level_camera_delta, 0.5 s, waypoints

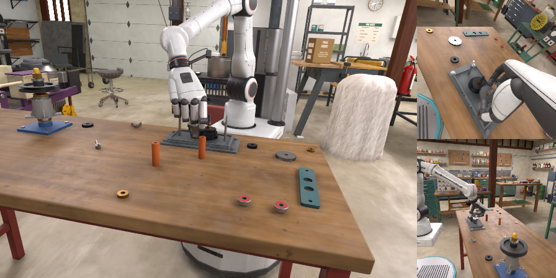R -25 279 859, 9 98 17, 32 13 -94, 26, tips 24 34 156, 24 99 156, 9 64 89, -15 61 80, -31 60 72. Base. Camera 334, 2 35 94, 100 -5 0

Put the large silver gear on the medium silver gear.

R500500500500500500502t499498503i500502500m500500500r500500500l501500500 B500500500
